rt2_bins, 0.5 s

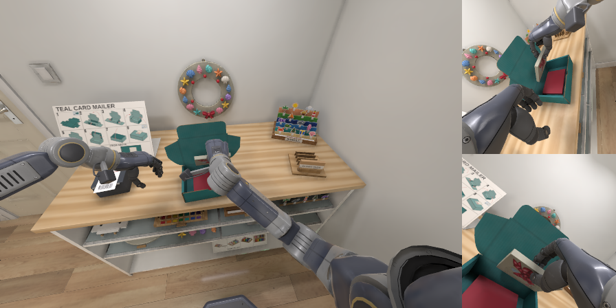R 591 -10 999, 56 3 -83, 83 4 56, 9, tips 16 31 125, 25 55 126, 7 54 126, -10 42 56, -22 42 51. L 508 207 995, 4 -4 -100, -66 75 -5, 44, tips 15 -17 124, 21 -76 125, 4 -76 125, -12 -77 122, -28 -79 109. Base. Camera 117 -11 1430, 73 -11 -67, -15 -99 0

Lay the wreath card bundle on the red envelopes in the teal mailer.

0 127 145 77 129 94 130 255 128 128 128 128 128 128 128 128 128 128 128 128 128 128 128 128 128 128 128 128 128 136 128 128 128 128 128 128 128 128 128 128 128 128 128 128 128 128 128 128
